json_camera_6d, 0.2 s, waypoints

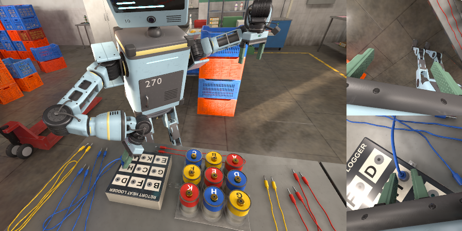R -224 218 777, -45 86 23, -56 -47 68, 26. L 375 -277 826, 4 82 58, -89 29 -35, 110. Base. Camera 710, -4 -81 -58
{"right": {"position": [-0.224, 0.218, 0.777], "rotation": [-0.701, -0.178, -0.691, -0.556, -0.471, 0.685], "gripper": 0.026}, "left": {"position": [0.375, -0.277, 0.826], "rotation": [0.454, 0.497, -0.739, -0.890, 0.292, -0.350], "gripper": 0.110}, "base": [0.000, 0.000, 0.000]}

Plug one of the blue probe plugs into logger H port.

{"right": {"position": [-0.224, 0.219, 0.777], "rotation": [-0.711, -0.162, -0.685, -0.556, -0.467, 0.687], "gripper": 0.026}, "left": {"position": [0.374, -0.277, 0.826], "rotation": [0.455, 0.501, -0.736, -0.889, 0.296, -0.349], "gripper": 0.110}, "base": [-0.001, 0.000, 0.000]}
